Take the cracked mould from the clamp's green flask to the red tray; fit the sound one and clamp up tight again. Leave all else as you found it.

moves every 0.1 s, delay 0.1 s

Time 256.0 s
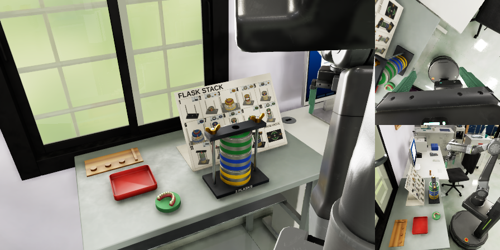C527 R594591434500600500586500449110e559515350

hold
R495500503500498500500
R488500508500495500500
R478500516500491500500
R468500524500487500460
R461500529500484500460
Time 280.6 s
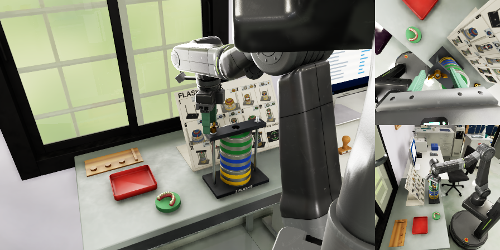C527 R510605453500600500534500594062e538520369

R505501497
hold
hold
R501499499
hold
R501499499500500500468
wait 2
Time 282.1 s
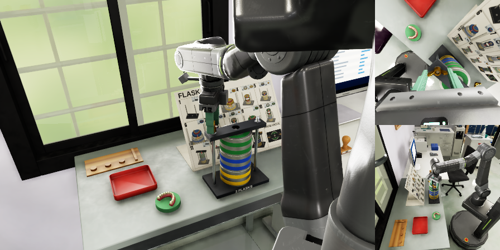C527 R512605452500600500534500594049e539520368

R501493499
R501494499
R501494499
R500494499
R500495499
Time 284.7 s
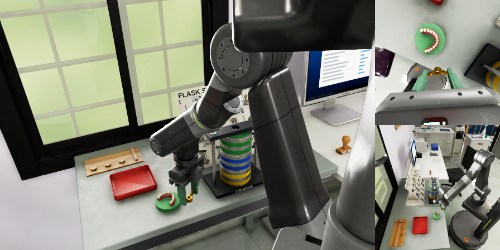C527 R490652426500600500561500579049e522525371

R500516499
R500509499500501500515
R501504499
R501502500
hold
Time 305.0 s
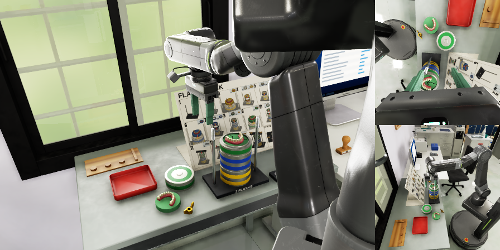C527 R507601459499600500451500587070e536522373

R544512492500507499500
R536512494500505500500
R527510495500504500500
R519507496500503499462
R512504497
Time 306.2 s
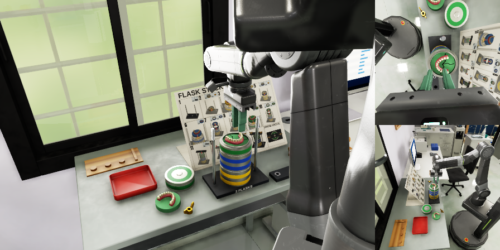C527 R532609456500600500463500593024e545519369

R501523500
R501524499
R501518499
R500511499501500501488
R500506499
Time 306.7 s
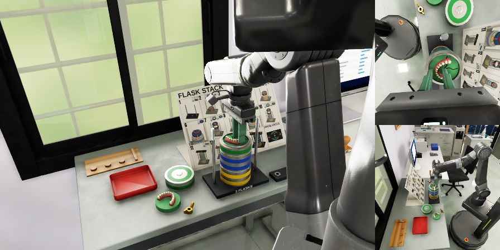C527 R532620456500600499464501593024e544521373

R501502499500500500500
R501500499
hold
hold
hold
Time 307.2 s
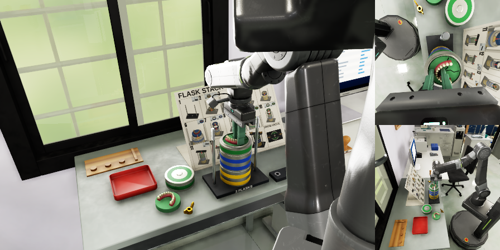C527 R532621456500600500464500593017e543521374

hold
R501493499500500500506
R501485499
R501475499
R500466499
R499457499
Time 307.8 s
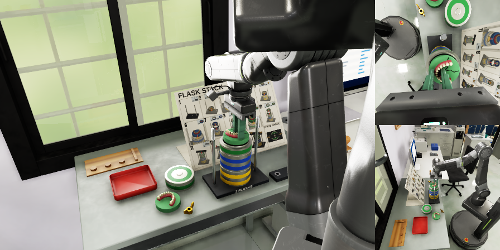C527 R532614456500600500464500593017e544520372

R495454499
R481460500
R466470500
R455485500
R451498500
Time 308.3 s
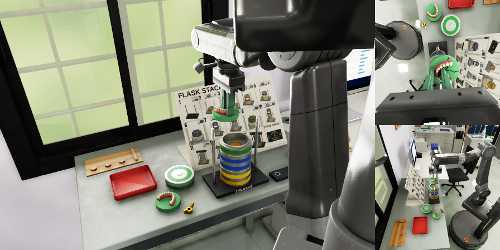C527 R521594456500600500464500593017e543519367

R451509501
R453516501
R456523500
R459527500
R460530500
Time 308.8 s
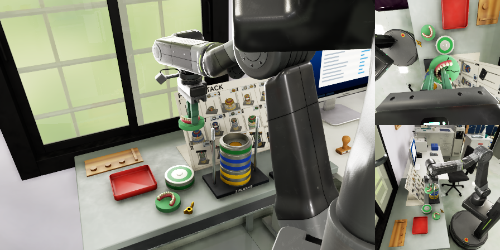C527 R495602456500600499464501593017e532523373

R461531501
R461531500
R461531500
R461531500
R462531501
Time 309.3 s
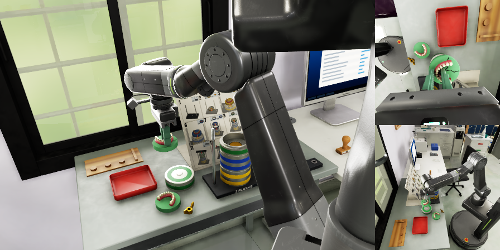C527 R472620456500600499464501593017e519530380

R462531500
R462531500
R465528500
R469525500
R475520500
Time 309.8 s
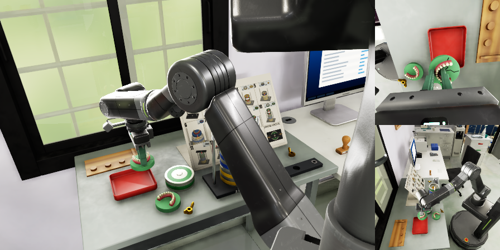C527 R452637456500600499464501593017e503542387

R480516500
R486510500
R492506500
R497501500
hold
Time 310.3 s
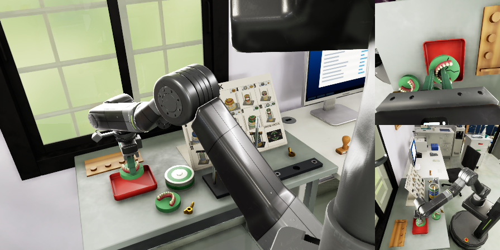C527 R443644457500600500464500593017e496549389

R501499499
hold
hold
hold
R499507502
R498516504
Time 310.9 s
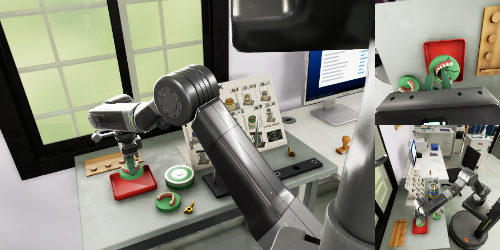C527 R443645456500600500464500593017e496549389

R499523503
R500523501
R500518500
R500511499501500500510
R501505499
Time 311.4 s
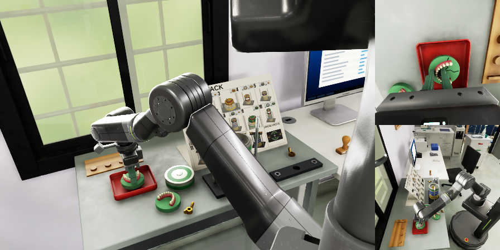C527 R442656458500600500464500593017e492555392

hold
R501500500
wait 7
R501499500
hold
hold
hold
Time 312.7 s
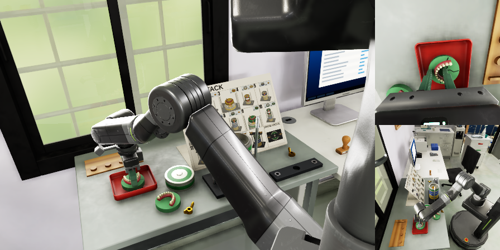C527 R442657458500600500464500593027e492555393

R501491500
R501482499500501500500
R506475496500506500500
R512473493500512500500
R525480485500520500500
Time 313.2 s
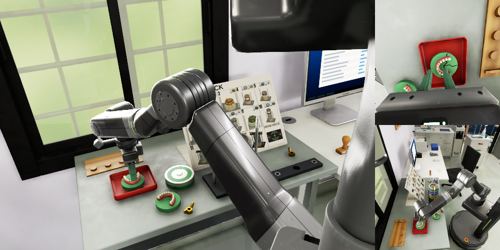C527 R443649457500600500470500595027e494552391

R536490478500528500500
R541496476500532500500
R541499476499533500500
R537499478499531500500
R533499480500527500500
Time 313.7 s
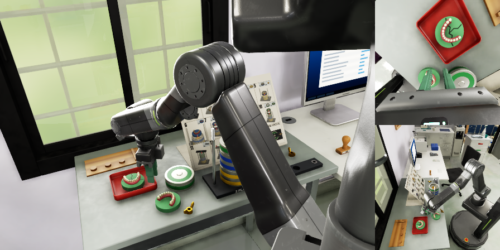C527 R463646446500600500525500597027e507537382

R527500484500522500500
R521500487500517500500
R514499491500512499500
R509499494500507499500
R505500497499503500500
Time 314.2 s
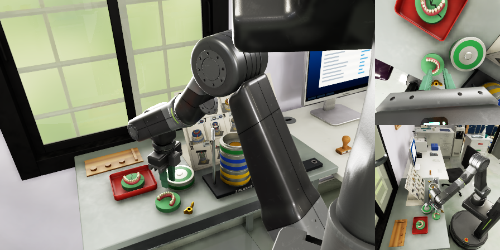C527 R475645439500600501557499583027e515530377

hold
R501499500500500500500
hold
hold
R500508500500498500500
R499517501500496500500
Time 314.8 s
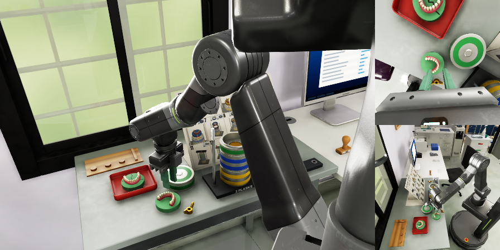C527 R476646438500600500558500582027e516530377

R499523501
R500524500
R501520500
R501512500500500500486
R501505499
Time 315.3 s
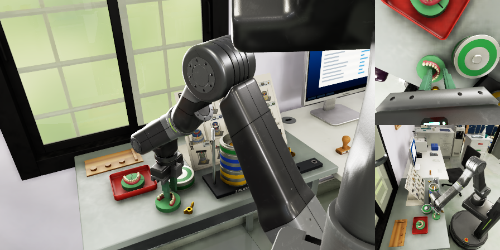C527 R475657439500600500555500584027e511535381

R501502499
hold
hold
hold
hold
R502492500500502500506
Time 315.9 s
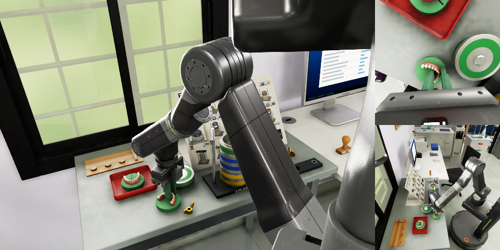C527 R475659439500600500555500584017e510535382

R504484501500504500500
R508474502500509501500
R513466503500516500500
R518457504500522500500
R522452505500527500500
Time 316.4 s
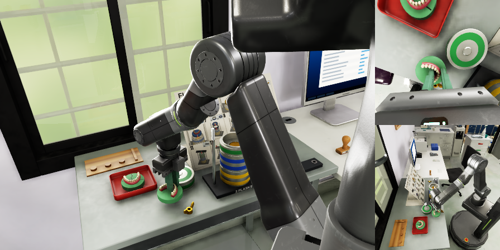C527 R479648440500600500567500574017e516531378

R523450506500529500500
R523450506500529500500
R523451506500529500500
R523451506500529500500
R523450506500528500500
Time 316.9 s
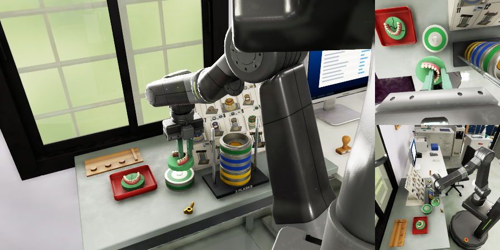C527 R491621444500600500596500529017e530522369

R524450506500528500500
R525452506499528500500
R528455507499528500500
R535462510500531500500
R542473511500534500500
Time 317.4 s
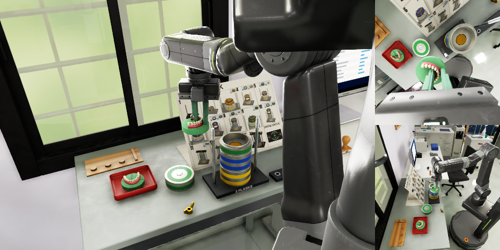C527 R505595448500600500597500475017e539519363

R545494512500537500500
R544515511500538499500
R535530509500532499500
R525536506501526500500
R516533504501520500500
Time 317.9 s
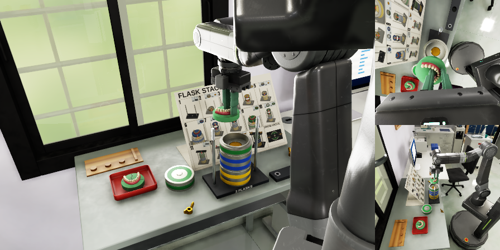C527 R527595454500600499560500420017e545518366

R510527501500515500500
R506519500500510500500
R504511500501506500500
R502504499
R501500499500501500500
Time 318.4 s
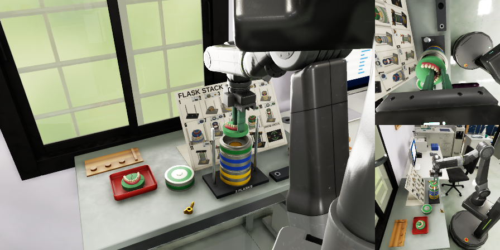C527 R532609456500600500536500407017e545520369

hold
hold
hold
R500505498
R500511498500501500500
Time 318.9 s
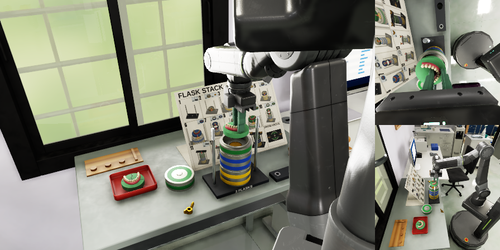C527 R532610456500600500535500406017e545520370

R501514499
R501515499
R501515499
R500514499501500500500
R501510498
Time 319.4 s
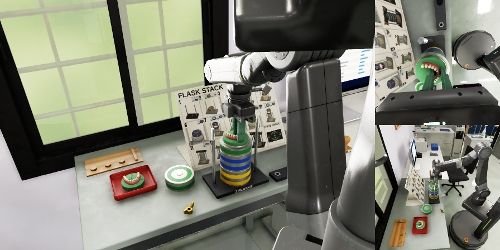C527 R532618456500600500535500406017e544521373

R501506499500500500510
R501503499500500500506
hold
hold
hold
